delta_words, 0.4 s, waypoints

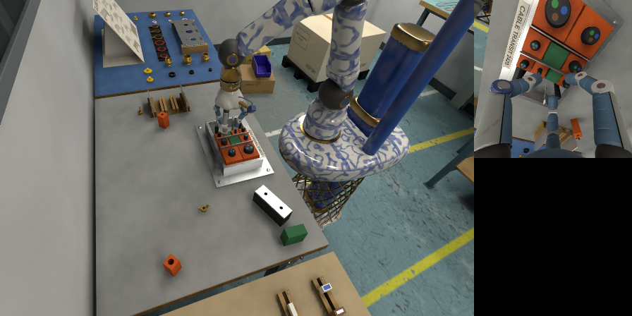R 10 596 646, 1 100 -4, -95 -1 -32, 43, tips 0 -29 146, 26 15 146, -25 14 147. Base. Camera 705, 5 77 64, 100 -7 0

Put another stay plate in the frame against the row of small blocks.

R up 12 tipaway 1 open 1t500499500i501501500m500500500 B500500500
